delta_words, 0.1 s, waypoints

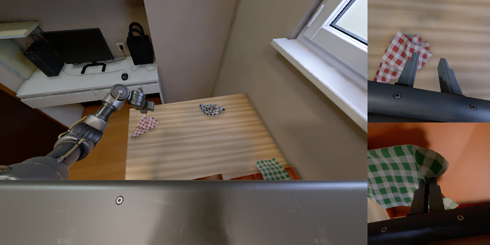R 575 744 8, 12 99 10, 19 8 -98, 4. L -230 650 505, 2 91 40, 100 1 -6, 33. Base. Head 0 58. Camera 844, 0 85 53, 100 0 0

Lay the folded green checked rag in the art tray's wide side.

R right 5 down 25 near 19 tipaway 1 tipleft 1 open 1 L tipaway 0 B500500500 E497500
